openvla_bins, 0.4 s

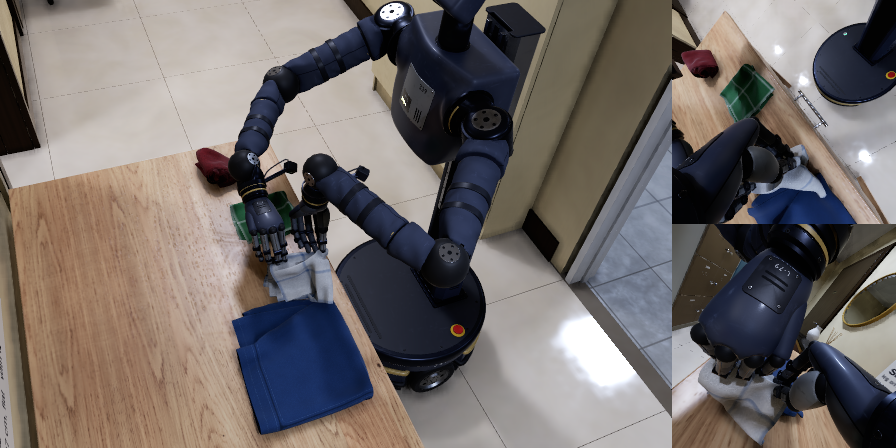R -124 73 1455, 18 92 35, 34 28 -90, 0, tips 15 37 125, 22 50 126, 5 52 127, -12 47 121, -28 49 109. L -38 50 1483, 10 95 30, 38 24 -89, 0, tips 20 -41 125, 22 -54 127, 5 -47 125, -12 -47 122, -28 -49 109. Base. Camera 2046, 6 -67 -74

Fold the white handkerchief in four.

127 128 132 128 128 128 0 128 128 128 128 128 128 128 128 128 128 128 128 128 128 128 127 128 131 128 128 128 0 128 128 128 128 128 128 128 128 128 128 128 128 128 128 128 128 128 128
